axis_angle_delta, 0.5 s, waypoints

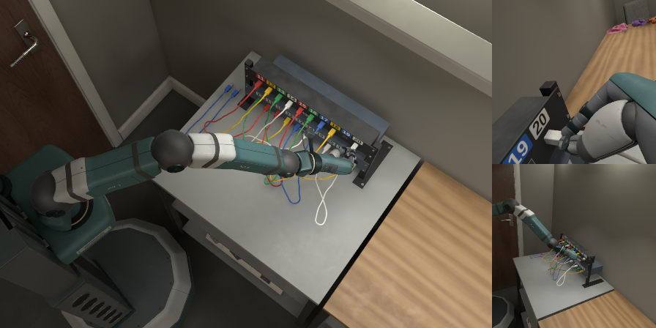R 779 -380 1013, 83 17 -53, 20 -98 0, 0, tips 13 38 124, 17 52 126, 6 44 70. Base. Camera 129 -672 2480, 25 30 -92, 75 -66 -1

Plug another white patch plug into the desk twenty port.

position: -0.3 0.0 -0.5; thumb: 0.3 0.8 -0.2; index: 0.1 -0.9 -0.3; middle: 0.0 0.0 -0.1
base: 0.0 0.0 0.1
